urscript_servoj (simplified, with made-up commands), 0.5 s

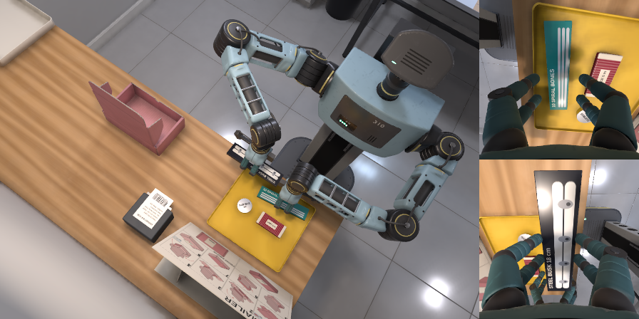R joints 127 60 -119 125 -74 83 59, 386 -216 142, 0 0 -100, -100 -1 0, 45, tips 18 -31 130, 19 30 131, -19 30 131, -19 -31 131. L joints 79 6 -83 92 -101 97 93, 399 -63 68, 0 0 -100, 99 14 0, 56, tips 19 36 131, 19 -36 131, -19 -36 131, -19 36 131. Torso joints 599. Base. Camera 835 -93 1215, -37 -15 -92, -57 81 10
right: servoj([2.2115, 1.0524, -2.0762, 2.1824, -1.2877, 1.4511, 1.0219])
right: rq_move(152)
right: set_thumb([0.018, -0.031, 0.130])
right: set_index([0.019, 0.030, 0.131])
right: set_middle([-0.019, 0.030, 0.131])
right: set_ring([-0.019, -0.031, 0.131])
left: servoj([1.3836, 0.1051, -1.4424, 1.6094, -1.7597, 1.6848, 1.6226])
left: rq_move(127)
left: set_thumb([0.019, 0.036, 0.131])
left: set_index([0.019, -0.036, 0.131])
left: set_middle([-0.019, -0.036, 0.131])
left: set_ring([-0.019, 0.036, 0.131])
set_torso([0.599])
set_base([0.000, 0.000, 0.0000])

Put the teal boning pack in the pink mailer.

right: rq_move(186)
right: set_thumb([0.018, -0.022, 0.129])
right: set_index([0.019, 0.016, 0.127])
right: set_middle([-0.019, 0.016, 0.127])
right: set_ring([-0.019, -0.017, 0.128])
left: servoj([1.3221, 0.1083, -1.5068, 1.5900, -1.8222, 1.6129, 1.6173])
left: rq_move(126)
left: set_thumb([0.019, 0.037, 0.131])
left: set_middle([-0.019, -0.037, 0.130])
left: set_ring([-0.019, 0.036, 0.130])
set_base([0.000, 0.000, 0.0001])
